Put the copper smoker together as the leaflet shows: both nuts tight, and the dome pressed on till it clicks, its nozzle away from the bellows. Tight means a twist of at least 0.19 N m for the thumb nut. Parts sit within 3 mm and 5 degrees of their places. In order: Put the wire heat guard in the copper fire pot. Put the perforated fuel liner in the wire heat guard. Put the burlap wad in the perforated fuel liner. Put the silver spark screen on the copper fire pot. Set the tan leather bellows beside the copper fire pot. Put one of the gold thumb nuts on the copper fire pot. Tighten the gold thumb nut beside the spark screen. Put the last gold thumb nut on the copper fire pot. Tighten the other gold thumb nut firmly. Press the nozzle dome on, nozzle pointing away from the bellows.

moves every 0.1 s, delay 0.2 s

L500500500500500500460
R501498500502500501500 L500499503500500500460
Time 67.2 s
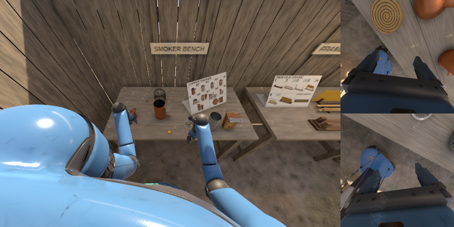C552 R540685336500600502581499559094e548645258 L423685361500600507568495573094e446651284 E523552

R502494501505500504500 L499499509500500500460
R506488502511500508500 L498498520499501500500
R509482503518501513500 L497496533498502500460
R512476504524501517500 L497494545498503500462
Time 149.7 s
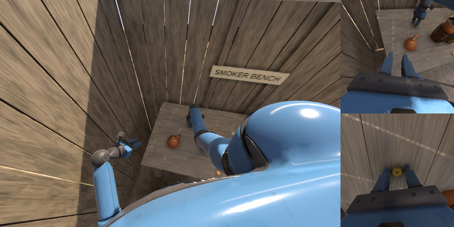C552 R544723390500600500503500400043e543638315 L450663322545564562581500442026e445654214 E475552

hold
R500499500500500500462
hold
hold
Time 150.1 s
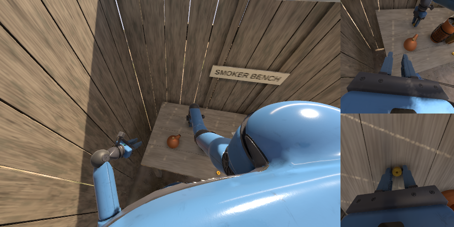C552 R544723390500600499502499400023e542638315 L450663321545565562581500442026e445654214 E475552

hold
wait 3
R500495500
R499489500501499500500
R491484500501494500500
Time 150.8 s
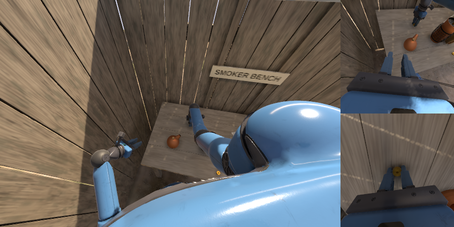C552 R544722390500600500502500400023e542638314 L450663321545565562581500442026e445654214 E475552

R481480499500488500500
R469476498500480500500
R459474498500473500500
R451473497499468500500
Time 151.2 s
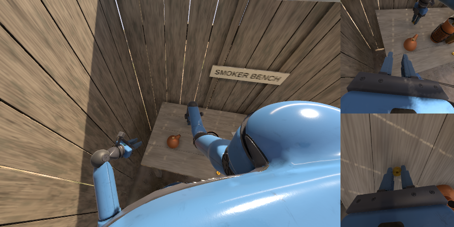C552 R536714390500600501520501402023e539641311 L450663322545565562581500442026e445654214 E475552

R448472497499466500500
R447471498500465500500
R447471498500465501500
R447471497499466501500
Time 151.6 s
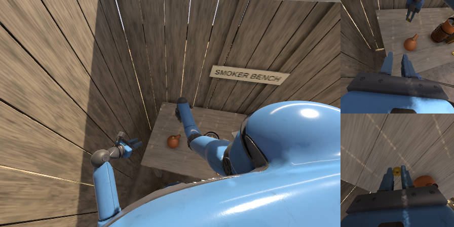C552 R514701389501600501566500425023e531640310 L450663321545565562581500442026e445654214 E475552

R447471497499466500500
R447471498500465500500
R447471498500465500500
R447471497500466500500
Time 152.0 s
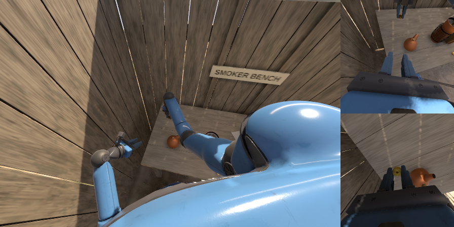C552 R488687388501600500597500475023e521636314 L450663322545565562581500442026e445654214 E475552

R449472497500468500500
R457476498500472501500
R466481498499478501500
R477487498499485500500
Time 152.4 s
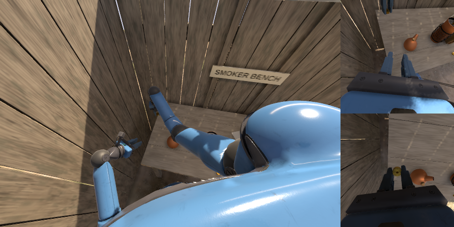C552 R469677387501600501599499517023e509628318 L450663322545564562581500442026e445654214 E475552

R486492499500491500500
R494496500500496501500
hold
R501500500500500500500
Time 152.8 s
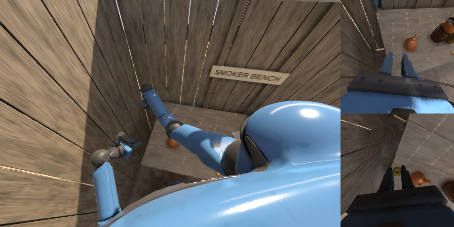C552 R461673386500600500595500533023e505624320 L450663321545564562581500442026e445654214 E475552

hold
B500500499
B497499493
B492496483
B485494471
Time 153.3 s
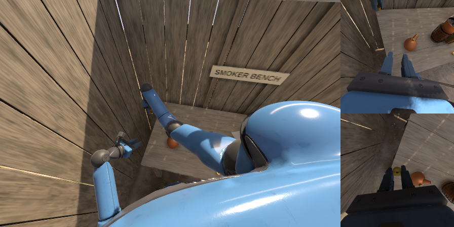C552 R462673386500600500594500533023e506624320 L450663321545564562581500442026e445654214 E475552

B479493459
B474491448
B470490440
B466489433
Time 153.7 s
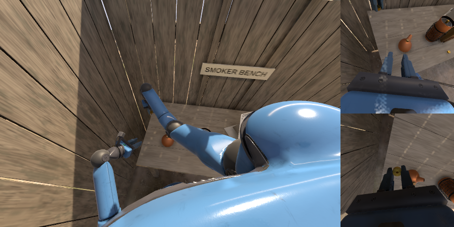C553 R462674386501600500594500533023e509624318 L450663321545564562581500442026e447653213 E475552

B464489428
B463489425
B463489425
B463488427
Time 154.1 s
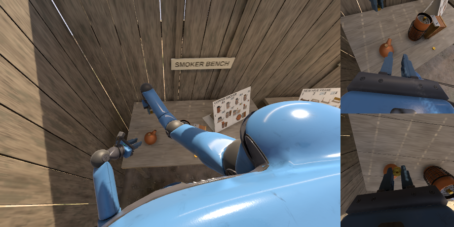C553 R461673386500600500595500533023e509624318 L450663321545565562581500442026e446654213 E475552

B465489431
B469490436
B473491444
B478492454
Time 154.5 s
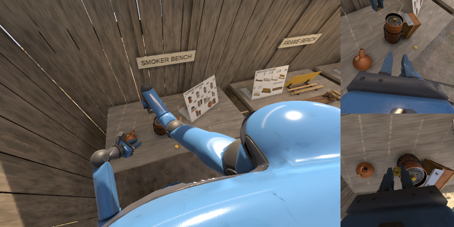C552 R461673386500600500595500533023e507624319 L450662321544565562581500442026e445654214 E475552

B483494465
B489496477
B495498490
hold
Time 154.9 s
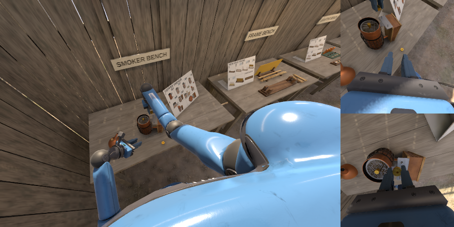C552 R461673386500600500595500533023e505624320 L450662322544565562581500442026e444654214 E475552

hold
hold
hold
hold
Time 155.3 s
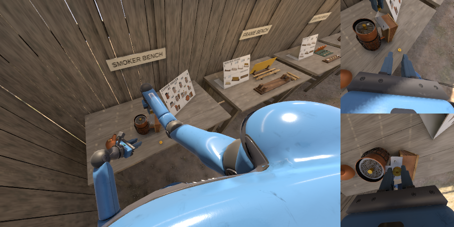C552 R462673386500600500594500533023e505624320 L450663321545565562581500442026e445654213 E475552

R499505500
R497511501500499500500
R496514502
R496514502
